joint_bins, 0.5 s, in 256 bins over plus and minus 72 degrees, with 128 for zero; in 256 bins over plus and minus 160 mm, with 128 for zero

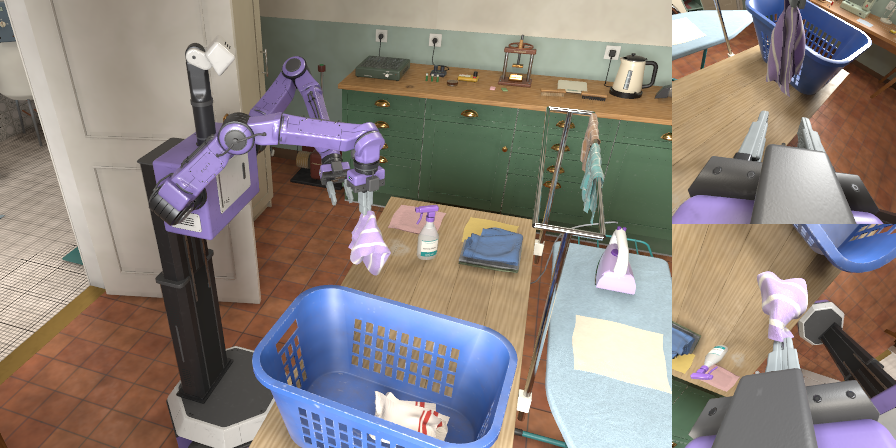R joints 143 -13 15 60 31 -98 92, 578 -60 1232, 0 0 -100, -67 -74 0, 2. L joints 162 50 16 138 -16 -2 -50, 455 99 1156, 49 -69 -53, -82 -57 0, 44. Torso joints 840. Base. Camera 962 -1373 2032, -29 80 -53, 94 33 -1

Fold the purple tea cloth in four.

128 128 128 128 128 128 128 4 128 128 128 128 128 128 128 119 128 128 128 128
